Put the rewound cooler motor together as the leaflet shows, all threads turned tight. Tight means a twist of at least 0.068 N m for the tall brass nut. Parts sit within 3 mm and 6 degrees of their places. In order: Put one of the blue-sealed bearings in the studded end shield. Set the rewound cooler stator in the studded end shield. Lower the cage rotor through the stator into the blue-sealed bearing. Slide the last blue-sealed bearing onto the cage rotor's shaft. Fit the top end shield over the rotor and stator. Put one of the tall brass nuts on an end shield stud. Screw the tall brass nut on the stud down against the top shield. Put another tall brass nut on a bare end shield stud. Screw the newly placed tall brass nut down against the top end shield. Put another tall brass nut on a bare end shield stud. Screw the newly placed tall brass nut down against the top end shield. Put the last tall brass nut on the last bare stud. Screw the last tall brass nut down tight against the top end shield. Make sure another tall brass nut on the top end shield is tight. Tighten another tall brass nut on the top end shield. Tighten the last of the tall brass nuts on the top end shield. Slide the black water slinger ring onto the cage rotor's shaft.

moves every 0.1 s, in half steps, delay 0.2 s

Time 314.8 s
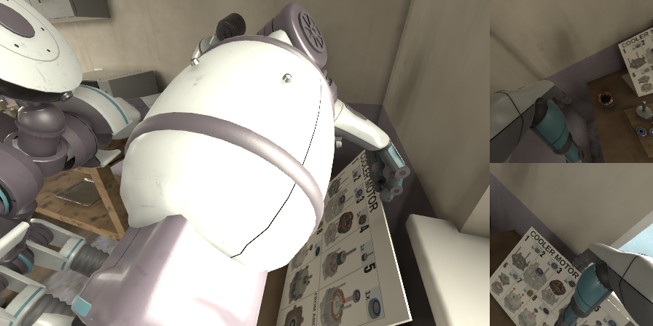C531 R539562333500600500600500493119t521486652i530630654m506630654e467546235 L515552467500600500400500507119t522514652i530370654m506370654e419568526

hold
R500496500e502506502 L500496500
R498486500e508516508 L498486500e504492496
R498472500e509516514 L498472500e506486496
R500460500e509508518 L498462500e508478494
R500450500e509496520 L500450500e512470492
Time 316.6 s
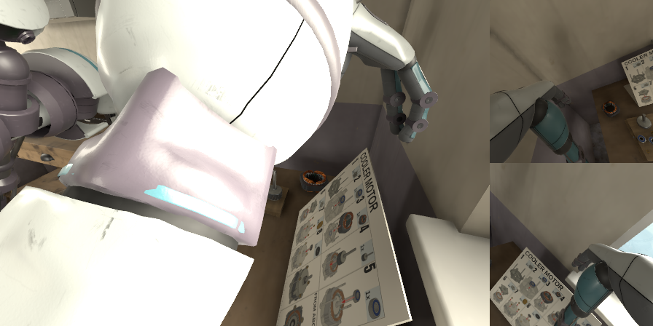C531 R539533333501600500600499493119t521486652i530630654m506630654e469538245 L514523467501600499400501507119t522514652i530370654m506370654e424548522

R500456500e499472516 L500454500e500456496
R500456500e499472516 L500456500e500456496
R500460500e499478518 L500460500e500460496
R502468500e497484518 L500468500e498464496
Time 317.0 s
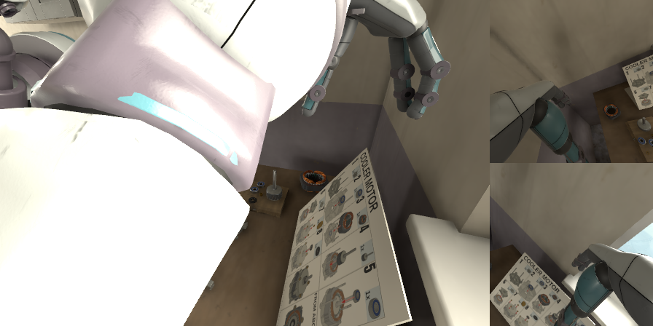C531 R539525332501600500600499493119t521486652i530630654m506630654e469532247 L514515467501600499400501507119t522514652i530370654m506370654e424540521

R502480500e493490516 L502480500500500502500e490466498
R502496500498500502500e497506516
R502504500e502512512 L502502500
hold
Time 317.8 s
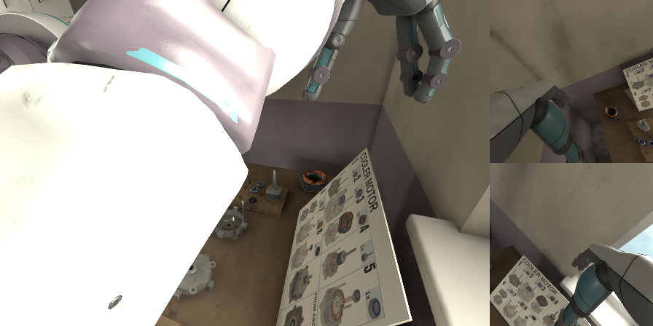C531 R540519332500600500600500493119t521486652i530630654m506630654e469530252 L515509467500600499400500507119t522514652i530370654m506370654e423532521

B492509491
B485516482
B478524474
B473530467
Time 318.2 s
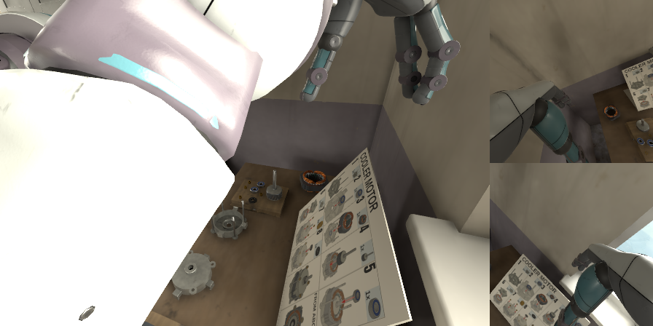C531 R538519331499600500600501492119t521486652i530630654m506630654e466530252 L515508466500600500400500509119t522514652i530370654m506370654e423532521

B470534463
B469536462
B469535463
B472532466
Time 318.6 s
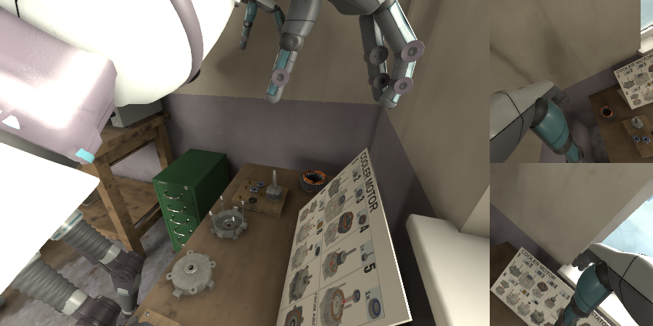C531 R523518327500600500598500482119t521486652i530630654m506630654e447530255 L513508464500600499402500518119t522514652i530370654m506370654e427532527

B476527471
B482520478
L503500495 B489512486
hold
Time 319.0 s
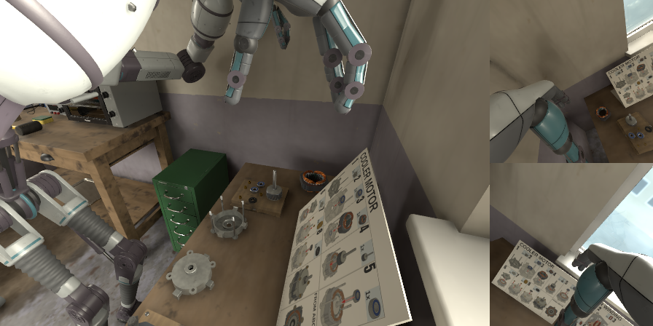C531 R509518326500600499596500473119t521486652i530630654m506630654e426530260 L512508463500600499404500527119t522514652i530370654m506370654e433532533

hold
hold
hold
hold
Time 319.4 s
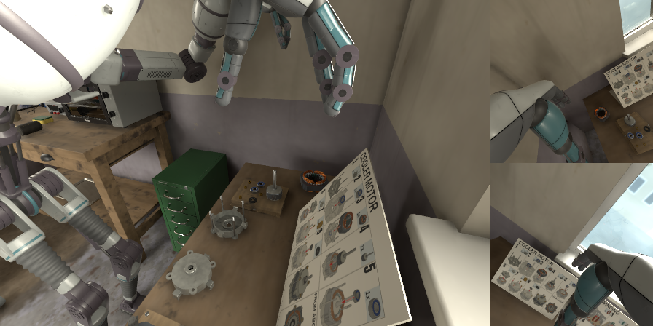C531 R508519325500600500596500472119t521486652i530630654m506630654e421530262 L513508461500600499404500529119t522514652i530370654m506370654e434532534

hold
hold
hold
hold
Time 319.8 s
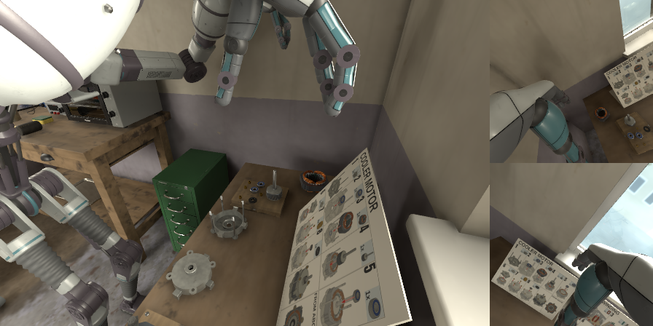C531 R507518325500600499596500472119t521486652i530630654m506630654e421530262 L512508462500600499404500529119t522514652i530370654m506370654e434532534

hold
hold
E502490
E505471
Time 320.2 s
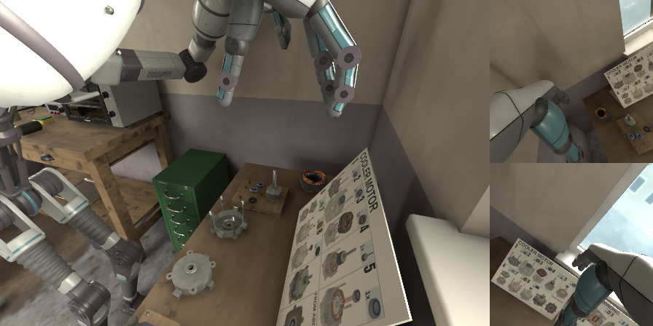C531 R508519324500600500596500472119t521486652i530630654m506630654e421530262 L513508461500600499404500529119t522514652i530370654m506370654e434532534

E508455
E508456
hold
hold
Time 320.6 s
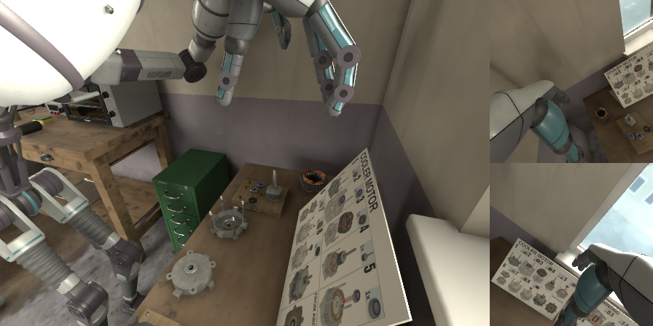C531 R507519325500600500596500472119t521486652i530630654m506630654e421530262 L512508461500600499404500529119t522514652i530370654m506370654e434532534

hold
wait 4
Lm500501500
Li498500500m500518500
Li495500500m501557481
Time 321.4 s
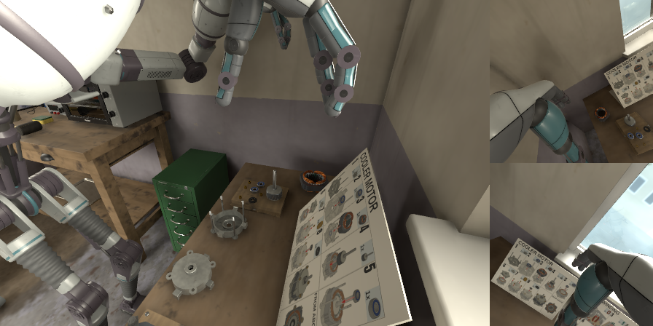C531 R507519325500600500596500472119t521486652i530630654m506630654e421530262 L512508461500600499404500529119t522514652i530370654m506370654e434532534

Li493500499m502566457
Li494500499m502549444
Lm502519460
hold
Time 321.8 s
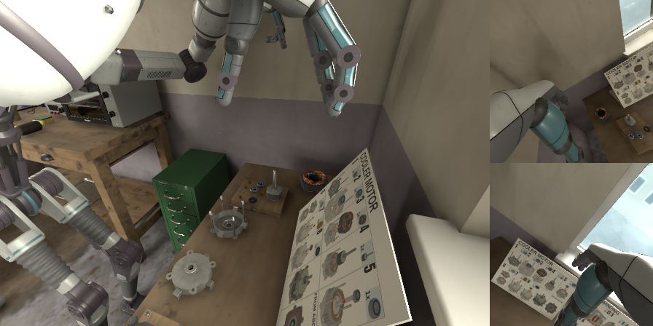C531 R507519325500600500596500472119t521486652i530630654m506630654e421530262 L512508461500600499404500529090t522514652i524371653m507435623e434532534

Lm500501494
hold
hold
hold
hold
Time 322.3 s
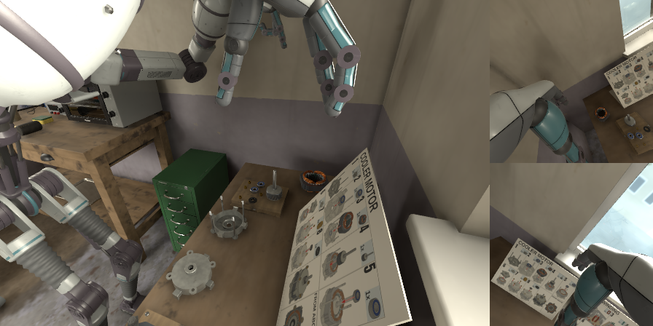C531 R507519325500600500596500472119t521486652i530630654m506630654e421530262 L512508461500600499404500529085t522514652i522371653m508446593e434532534

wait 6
R490516501500494500500e483498480 L499518494500498500500t500497501i500510502
R478532501500486500500e466494461 L498538488t500494501i500514502
R465552499500478500500e445494441 L497560478500496500500t500491501i500515501
R456566500500472500500e439510442 L496574472500494502500t500490500i500511500
R446580502502468500500e431536445 L495590468500492502500t500490500i500510500
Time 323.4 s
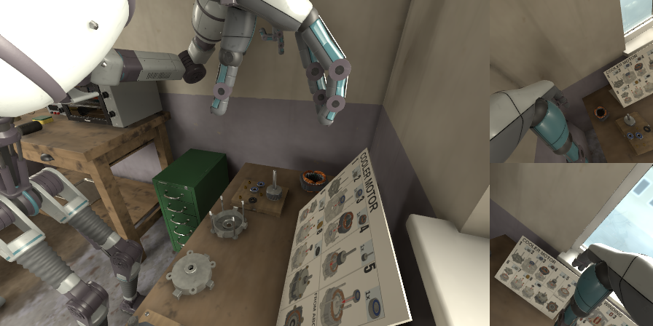C531 R505523325500600499597500478119t521486652i530630654m506630654e418529258 L512513460500600499404500528075t522509653i522382654m508446593e433533535

R442592502502464502500 L495602466500490502500t500490500i500510496
R440594503502462502500 L495606464500490500500t500489500i501511490
R438596503502460502500 L495608464500492500500t500490499i502510485
R438594503502460502500 L495608464500492502500t500490494i502509485
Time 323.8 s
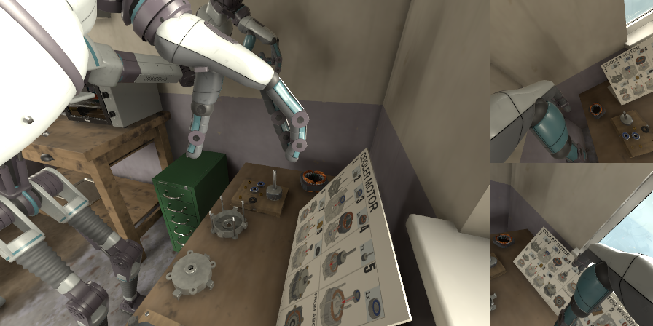C531 R496537325500600499600500497119t521486652i530630654m506630654e405535247 L512529454499600499403499522057t522498653i522395653m508446593e428538537

R438596503502462502500 L494608462500492502500t501489486i502508491
R438596503502462500500e416540466 L496608462500490500500t502489482i501504497
R437596501500462500500 L495608464500490500500t501491486i500503499
R439592501500462502500 L495606464500490502500t500496493i500502500
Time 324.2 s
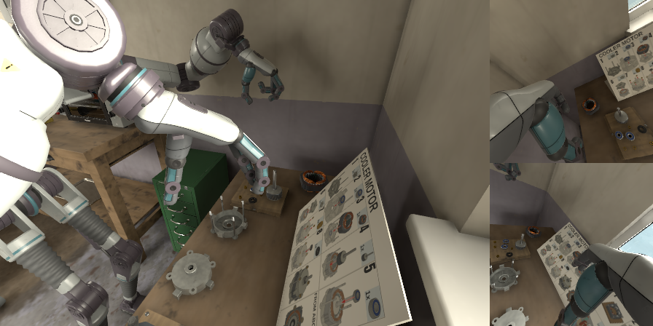C531 R482558326500600499596500528119t521486652i530630654m506630654e389547240 L511554446498600500401498515033t523481643i525410635m508446593e425545537

R444588502502464502500 L495606464502492502500t500497498
R452576503502468502500e440536491 L496608462500492500500
R460562502502474502500e453530495 L496608462500492500500t501498500
R470544502500482502500 L495608464500490500500i500501500
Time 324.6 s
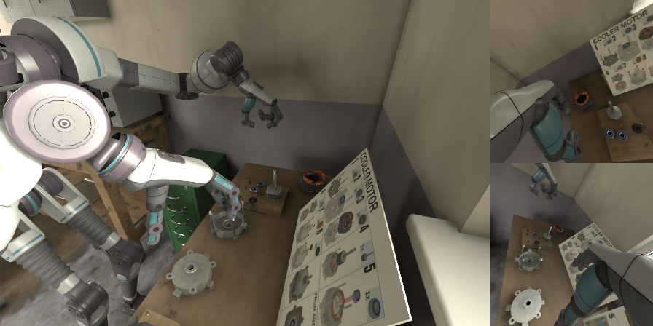C531 R471574327500600499587500550119t521486652i530630654m506630654e373553234 L510574439497600500400497509025t524474633i525412635m508446593e424555534

R480530501500488500500 L495606464502490502500t500497499i500503499m500500498
R490514501 L495602466502490500500t500499500i500499500m501500500e497554468
L495602466500490500500i500499500e495552468
L496592474m500500501e489544477
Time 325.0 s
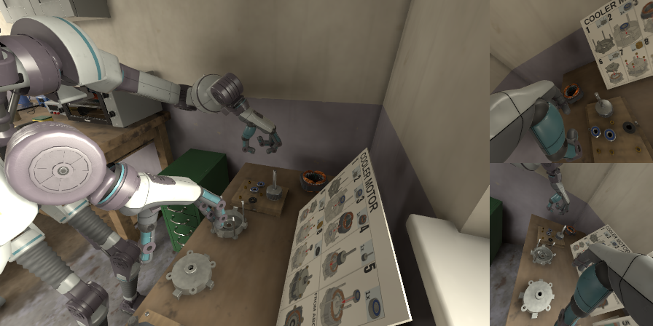C531 R464585327501600500578500562119t521486652i530630654m506630654e366558233 L509598431496600500400496502021t524471633i525414635m508446592e423567528

L497580482500498500500e487536482
R500500500 L499560492e489522492
L497544496
L500524500
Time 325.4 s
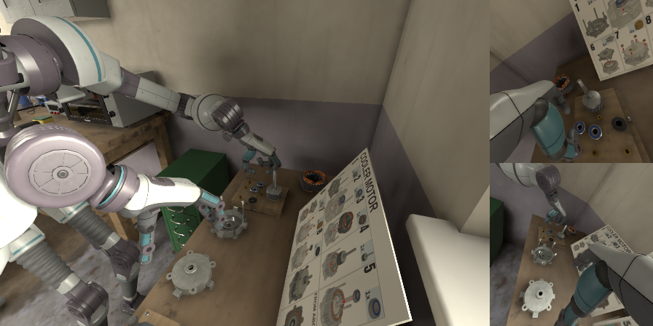C531 R464585327500600500578500562119t521486652i530630654m506630654e365558233 L509616426496600500400496498022t524471633i525413635m509446593e422576523

hold
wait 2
Rm500499500
Ri497500500m500482500
Ri494500500m501444481
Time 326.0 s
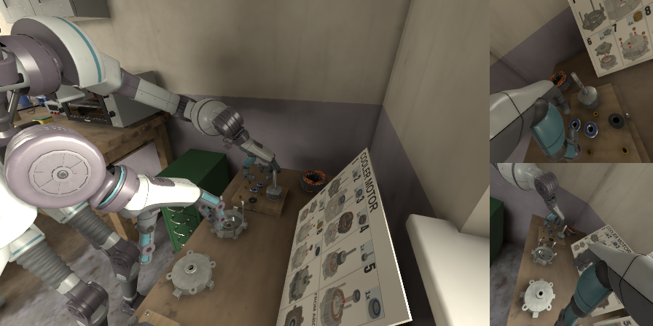C531 R464585327500600500578500562119t521486652i530630654m506630654e365558233 L508620426496600500400496498022t524471633i525413635m508446593e420578522

Ri493500499m502434457
Ri495500499m502451444
Rm502480460
hold
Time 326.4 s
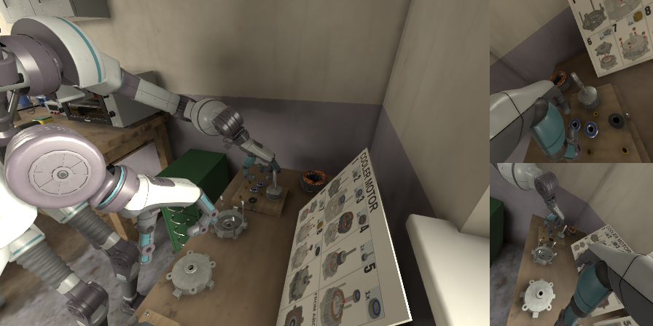C531 R464585327500600500578500562091t521486652i523629653m507565623e365558233 L508620426496600500400496498022t524471633i525413635m508446593e420578522

Rm500499494
hold
Rm500500499
hold
hold
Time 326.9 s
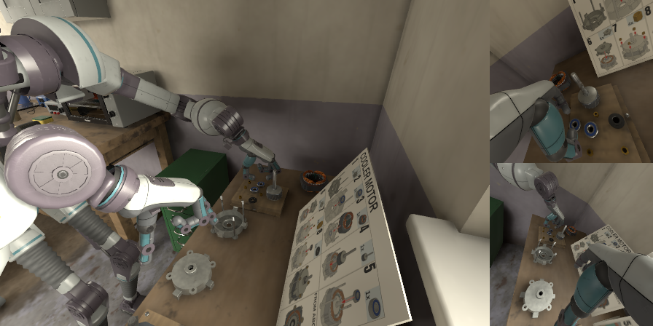C531 R464585327500600500578500562086t521486652i522629653m508554593e365558233 L508620426496600500400496498022t524471633i525413635m508446593e420578522

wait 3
L500502500
L500508502
L500512502
L502512502
L502512502
L502512502
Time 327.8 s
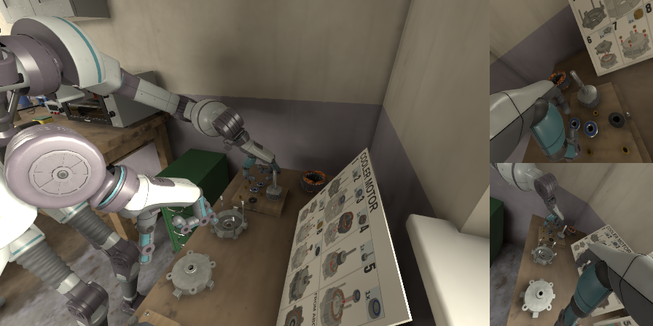C531 R464585327500600500578500562086t521486652i522629653m508554593e365558233 L509622426496600500400496498022t524471633i525413635m508446593e420578522

L500512502
L502512502
L500512502
L500512500
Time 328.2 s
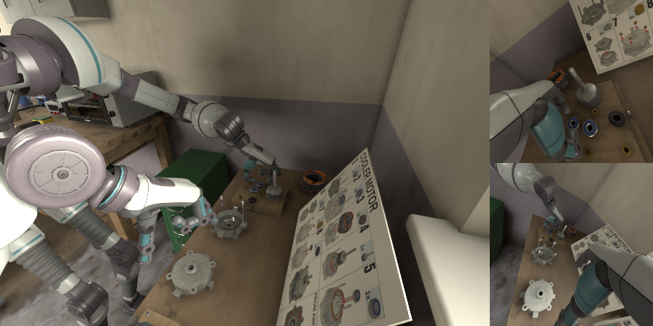C531 R464585327500600500578500562086t521486652i522629653m508554593e365558233 L509624426496600500400496498022t524471633i525413635m508446593e420579522

L500510500
hold
hold
hold
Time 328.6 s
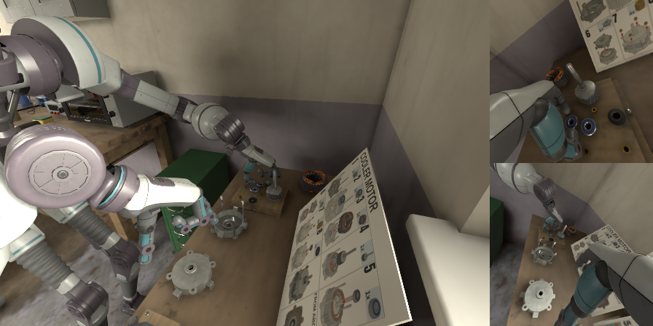C531 R464585327500600500578500562086t521486652i522629653m508554593e365558233 L509627427496600500400496498022t524471633i525413635m508446593e419580522

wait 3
Lt500497500i500503500
Lt500495500i501505500
hold
Li501505500
Lt500498500i500505500
Li500505500
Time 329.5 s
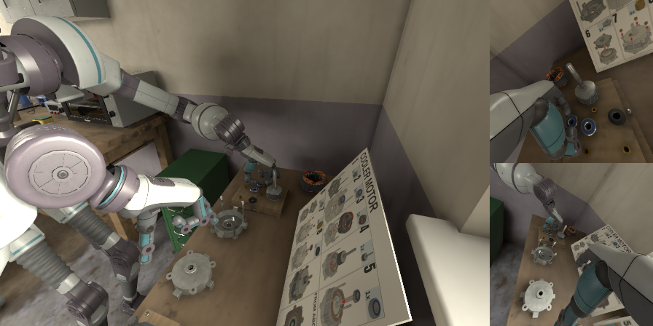C531 R464585327500600500578500562086t521486652i522629653m508554593e365558233 L509627427496600500400496498015t524467633i526417635m508446593e419580522

Lt499497500i500505500
Lt500498499i500502499m500500499
Lt501494497i501505497m500500496
Lt502490495i502509495
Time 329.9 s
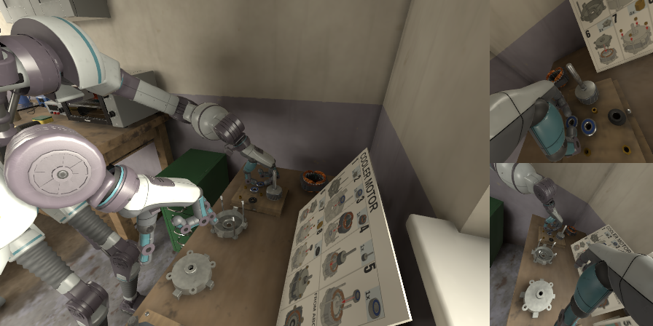C531 R464585327500600500578500562086t521486652i522629653m508554593e365558233 L509626427496600500400496498012t524466634i526422636m508446593e419580522

Lt501490496m500500496
Lt500489496i502512496m500500496
Lm500500496
Lm500500496
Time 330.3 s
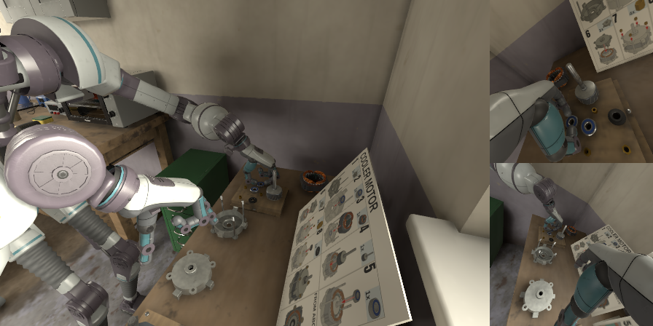C531 R464585327500600500578500562086t521486652i522629653m508554593e365558233 L509627427496600500400496498012t525466634i526421635m509445588e419580522

hold
Lt501488495i502511495m500500496
hold
Lm500500496
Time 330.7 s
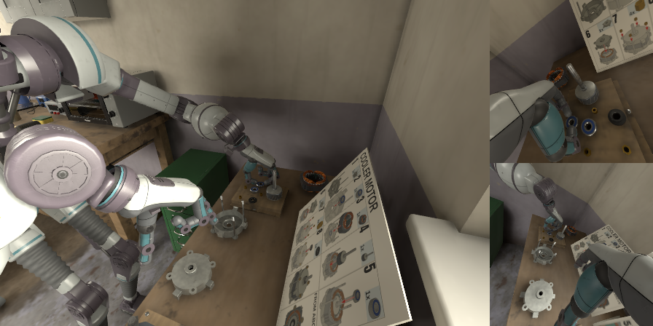C531 R464585327500600500578500562086t521486652i522629653m508554593e365558233 L509626427496600500400496498012t524466634i526422636m509445583e419580522

hold
Lm500499498
hold
hold
hold
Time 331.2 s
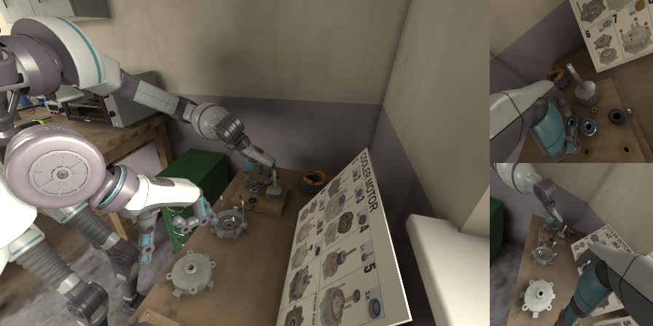C531 R464585327500600500578500562086t521486652i522629653m508554593e365558233 L509626427496600500400496498012t525466634i526421636m509444578e419580522

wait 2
Rt500501500i499493502 L500498500
Rt500504501i500488502 L500494500
Rt500507501i500486501 L502486500
Rt500509501i500488500 L502478500
Rt500510500i500490500 L500466500
Rt500511500i500490499 L496454499
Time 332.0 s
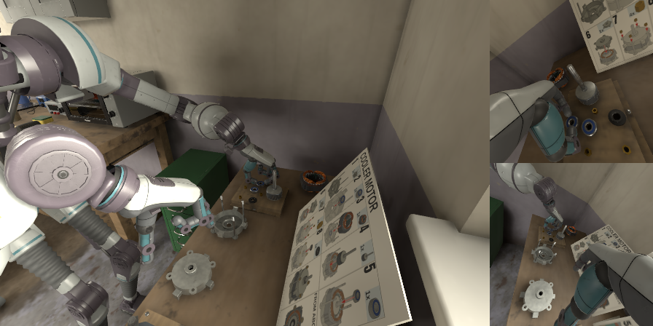C531 R464585327500600500578500562078t522489652i522619655m508554593e365558233 L509626427496600500400496498012t525466634i526421636m509444578e419579522

Rt500511500i500490493 L486440490
Rt499511500i501490488 L477434479
Rt500509498i503491484 L465444469500510502500e516486500
Rt501510491i503492488 L456462462500522502500
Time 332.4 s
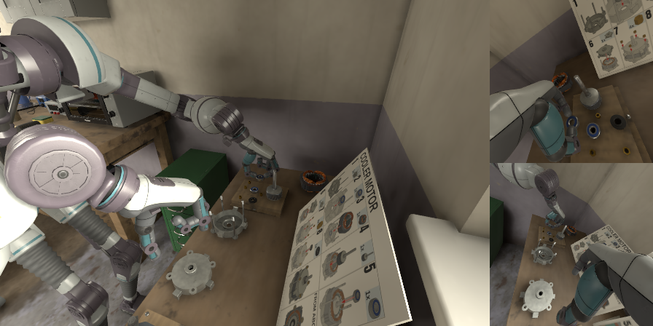C531 R464585327500600500578500562054t522504653i522602652m508554593e365558233 L508616426496600500400496498012t524466634i526421636m509444578e421577522

Rt502511484i501497494 L447480455500532502500
Rt502510483i500496498 L440490450500536500500
Rt501509489i500496500 L433494443500536500500
Rt500504495 L430494439498536502500
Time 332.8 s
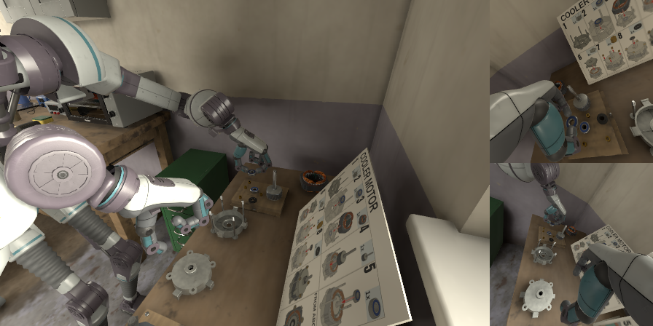C531 R464585327500600500578500562034t523519644i525591636m508554593e365558233 L499608418496600501401496511012t525466634i526421636m509444578e423575523

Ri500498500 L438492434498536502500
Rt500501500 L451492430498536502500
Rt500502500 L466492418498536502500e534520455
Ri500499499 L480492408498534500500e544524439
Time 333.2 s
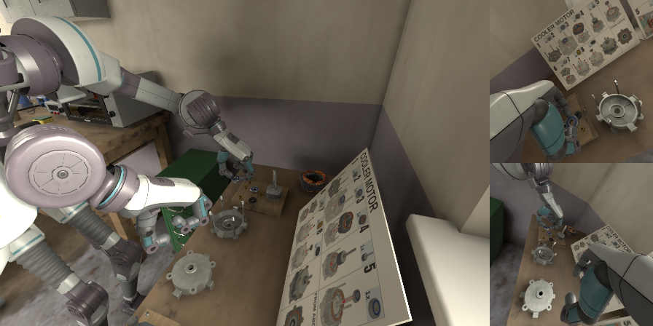C531 R464585327500600500578500562024t524526633i525587636m508554593e365558233 L486606406496600502407496536012t524466634i526421636m509444578e424577521

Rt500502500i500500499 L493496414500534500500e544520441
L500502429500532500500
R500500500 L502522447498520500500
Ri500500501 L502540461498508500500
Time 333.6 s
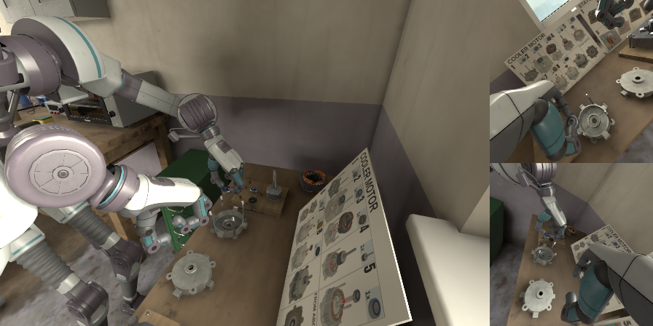C531 R464585327500600500578500562022t524528633i525587635m508554593e365558233 L481605389497600503419496558012t525466634i526421636m509444578e431581510

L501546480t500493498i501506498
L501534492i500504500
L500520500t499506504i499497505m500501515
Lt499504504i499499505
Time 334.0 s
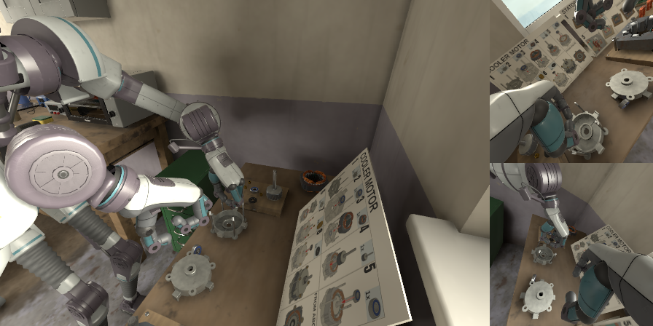C531 R464585327500600500578500562021t524529634i525587635m508554593e365558233 L482611380497600503424496565000t525454629i528433631m509444578e433585504

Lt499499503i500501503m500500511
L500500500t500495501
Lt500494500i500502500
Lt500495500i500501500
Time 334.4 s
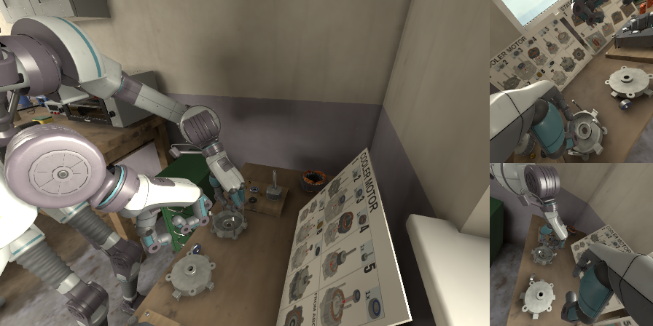C531 R464585327500600500578500562021t524529634i525587636m508554593e365558233 L482614380497600503424496565000t524457633i527432636m509446592e432586504

Lt500499499i500502499
L498486498t500502499i500500499
L497468496t500507500i499493500
L483464480500498498500t500511501i498487500
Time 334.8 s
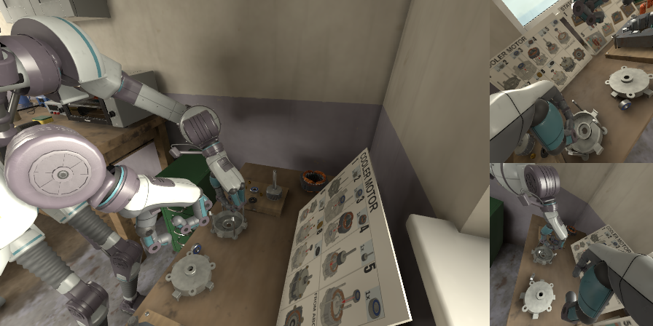C531 R464585327500600500578500562021t524529634i525587636m508554593e365558233 L482614380497600503424496565000t524451634i528434636m509446593e432586504

L464476459498494498500t500511501i498487500
L444490435497490496500t500507500
L434496425497488494500
L430510423495488495500i500499500
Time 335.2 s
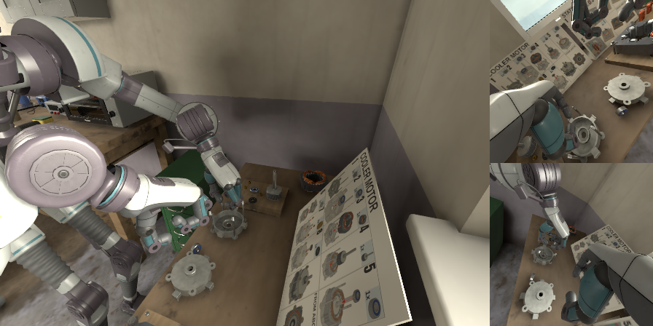C531 R464585327500600500578500562021t524529634i525587636m508554593e365558233 L478608377498600502423497564007t524462634i526423636m509446593e434588500

L435528429495490495500e486552429
L449548445497492496500e479542453
L469560466e476532477
L484560484e475522498
